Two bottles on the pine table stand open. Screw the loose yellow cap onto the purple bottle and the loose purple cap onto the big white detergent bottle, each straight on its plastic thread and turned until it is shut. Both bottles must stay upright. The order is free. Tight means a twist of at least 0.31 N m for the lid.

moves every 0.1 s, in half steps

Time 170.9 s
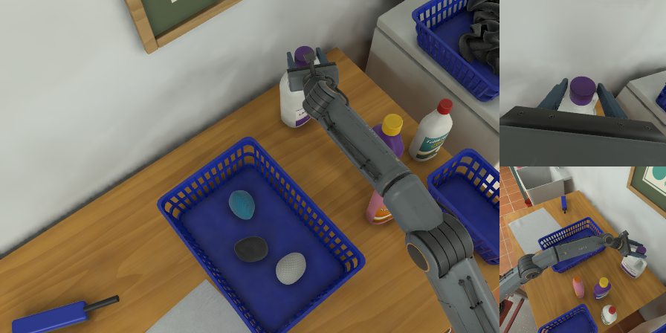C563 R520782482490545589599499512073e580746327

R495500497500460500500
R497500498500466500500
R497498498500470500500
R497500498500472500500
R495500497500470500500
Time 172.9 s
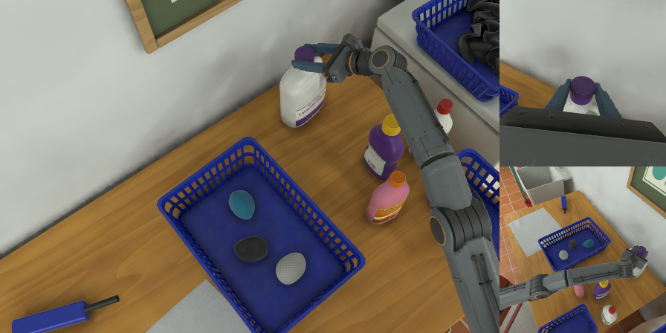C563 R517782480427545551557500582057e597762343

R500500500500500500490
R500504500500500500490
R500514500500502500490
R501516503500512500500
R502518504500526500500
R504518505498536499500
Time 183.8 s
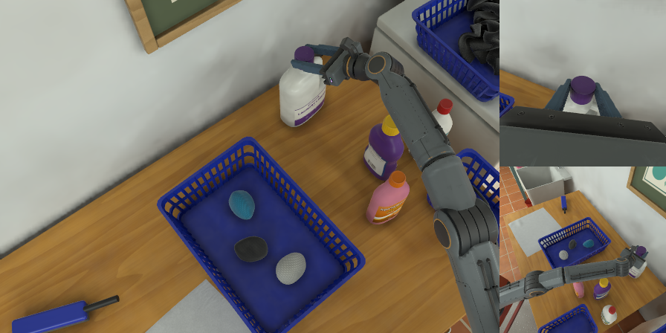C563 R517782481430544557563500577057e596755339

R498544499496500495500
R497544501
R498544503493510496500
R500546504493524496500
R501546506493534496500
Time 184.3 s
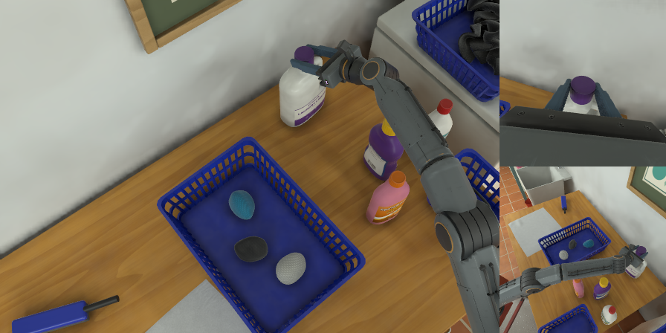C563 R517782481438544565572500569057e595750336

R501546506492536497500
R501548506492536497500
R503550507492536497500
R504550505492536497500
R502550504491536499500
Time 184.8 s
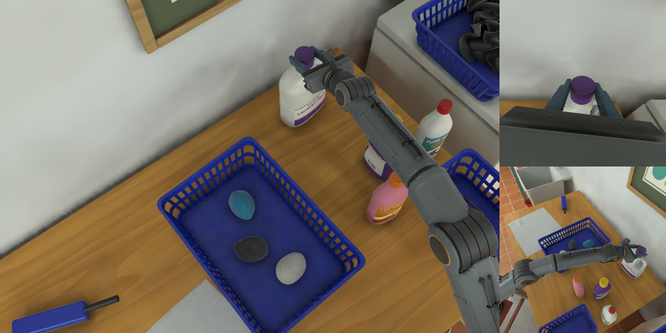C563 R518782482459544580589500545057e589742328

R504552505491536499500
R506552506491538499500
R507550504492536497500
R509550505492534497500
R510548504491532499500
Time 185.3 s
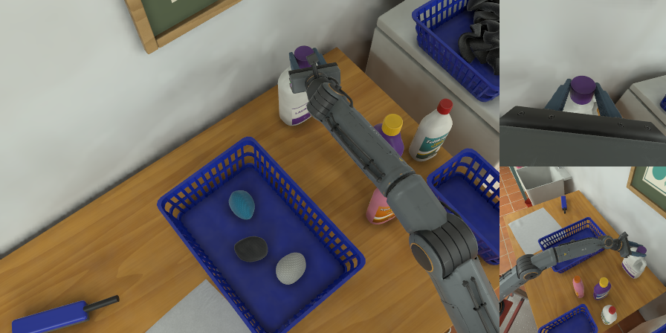C563 R519782482485543589599500516057e580746327

R510546504491530499500
R508546503491528499500
R508546503493526500500
R508546503493524500500
R506546501493524500500
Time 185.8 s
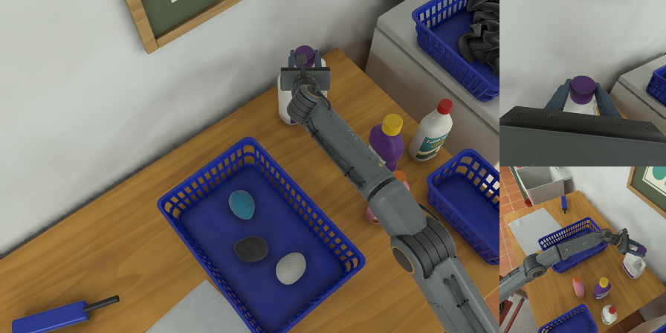C563 R520782483506543590600500493057e573756329

R506544501493522500500
R506544501493520500500
R504546500493514500500
hold
hold
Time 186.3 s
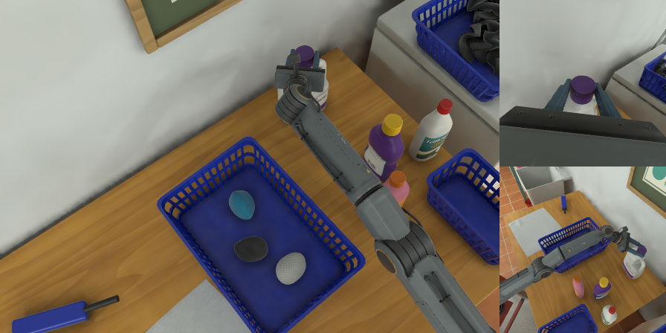C563 R521782483515543589599500484057e567772333

R504530500493502500500e495536511
R504518500493500500526e500520507
R504514500
hold
R504514498
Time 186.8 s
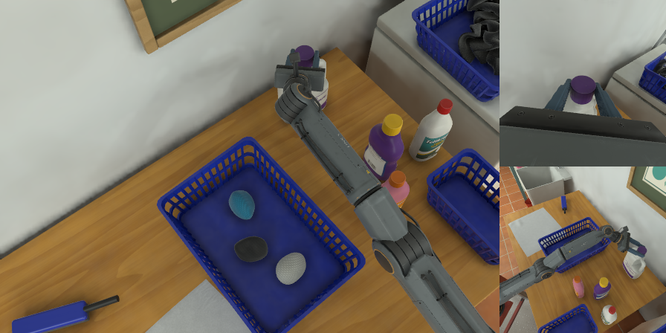C563 R520782483515544589599500484059e567775334

hold
hold
R502496497e505480496
R499482486e506440483
R497462470
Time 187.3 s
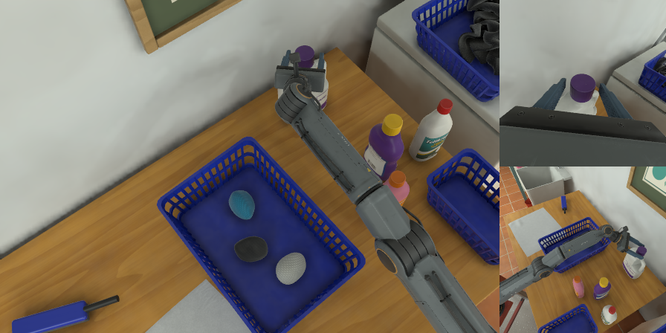C563 R521783482515545588599500483083e567770333

R500444446496500502500
R504438425492500502500
R509436405485500502500
R514446398477500502500
R519450404478500501500
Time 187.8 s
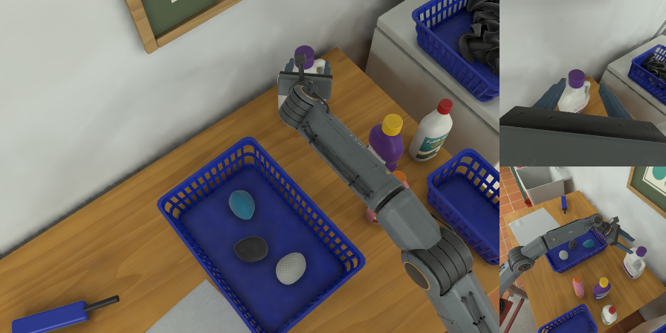C563 R522768462514553583599500483083e574739317

R518458417483500501500
R513472440
R511480460494500501500
R504492482
hold
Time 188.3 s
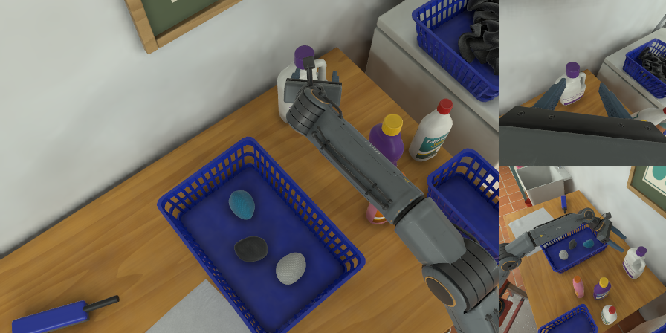C563 R525760447513560579599500484083e579726307

R502502501
hold
hold
hold
R500500500
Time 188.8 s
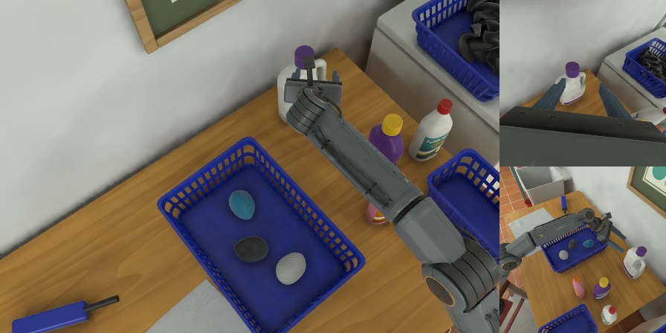C563 R526760447513560579599499484083e580726307

hold
hold
hold
hold
hold
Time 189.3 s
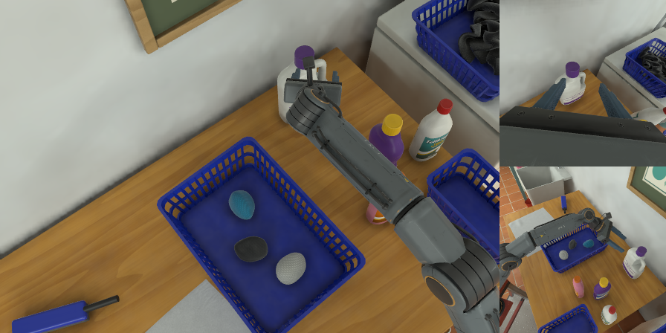C563 R526760447513560579599499484083e579726307

done
